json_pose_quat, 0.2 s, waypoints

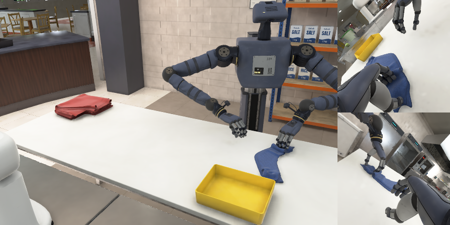R 410 -146 57, 31 35 -88, 59 65 47, 38, tips 15 20 124, 21 73 126, 4 73 125, -13 74 122, -28 76 109. L 439 73 21, 4 -5 -100, -61 79 -6, 47, tips 15 -15 124, 21 -78 125, 4 -77 125, -12 -77 121, -27 -79 109. Base. Camera 1762 -345 783, -91 -12 -41, -11 99 -4
{"right": {"position": [0.410, -0.146, 0.057], "rotation": [0.085, 0.349, 0.906, 0.226], "gripper": 0.038, "thumb": [0.015, 0.020, 0.124], "index": [0.021, 0.073, 0.126], "middle": [0.004, 0.073, 0.125], "ring": [-0.013, 0.074, 0.122], "little": [-0.028, 0.076, 0.109]}, "left": {"position": [0.439, 0.073, 0.021], "rotation": [0.010, -0.323, 0.946, -0.029], "gripper": 0.047, "thumb": [0.015, -0.015, 0.124], "index": [0.021, -0.078, 0.125], "middle": [0.004, -0.077, 0.125], "ring": [-0.012, -0.077, 0.121], "little": [-0.027, -0.079, 0.109]}, "base": [0.000, 0.000, 0.000]}

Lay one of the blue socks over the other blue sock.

{"right": {"position": [0.411, -0.146, 0.057], "thumb": [0.015, 0.021, 0.125], "middle": [0.004, 0.074, 0.125]}, "left": {"position": [0.437, 0.076, 0.021], "rotation": [0.008, -0.324, 0.946, -0.025], "thumb": [0.015, -0.017, 0.124], "index": [0.021, -0.077, 0.125], "middle": [0.004, -0.078, 0.125], "ring": [-0.012, -0.078, 0.121], "little": [-0.027, -0.080, 0.109]}}
